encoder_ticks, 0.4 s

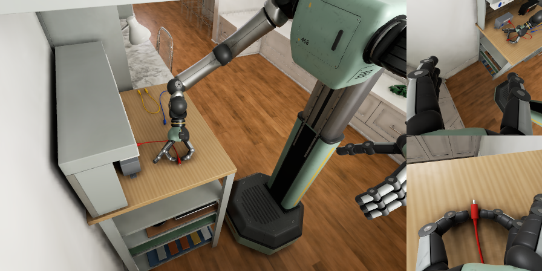R joints 35 25 -43 67 -56 -12 100, 600 -63 5, 22 62 -75, 98 -16 15, 18, tips 0 -18 128, 23 103 129, 0 17 131, -23 97 134. L joints 111 120 -80 140 -68 18 172, 385 404 415, 65 -34 -68, -56 -82 -13, 126, tips 0 76 145, 23 -74 147, 0 -74 147, -23 -74 147. Torso joints 923. Base. Camera 788 517 783, -32 -63 -71, -91 41 5
2446,2334,1559,2811,1406,1906,3185,18,0,-18,128,23,103,129,0,17,131,-23,97,134,3311,3417,1140,3638,1279,2258,4006,126,0,76,145,23,-74,147,0,-74,147,-23,-74,147,923,0,0,2048

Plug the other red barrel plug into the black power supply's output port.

2445,2335,1560,2817,1404,1902,3188,19,0,-19,129,23,102,129,0,18,131,-23,103,129,3311,3417,1141,3638,1278,2259,4006,126,0,76,145,23,-74,147,0,-74,147,-23,-74,147,923,0,0,2048
